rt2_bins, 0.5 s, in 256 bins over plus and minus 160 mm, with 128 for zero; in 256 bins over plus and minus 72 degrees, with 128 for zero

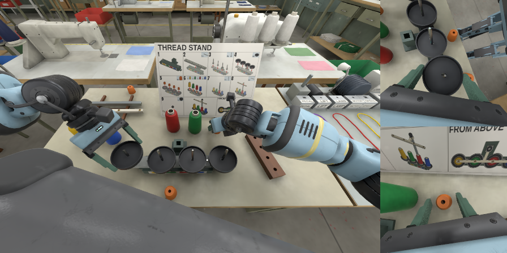R 554 4 789, 42 27 -86, 54 -84 0, 58. L 311 253 868, -11 -48 -87, -98 22 0, 91. Base. Head 17 53. Camera 210 22 1221, 57 17 -80, 29 -96 0

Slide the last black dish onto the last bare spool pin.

0 128 128 128 128 128 128 121 128 128 101 128 128 128 81 128 128 128 128 128
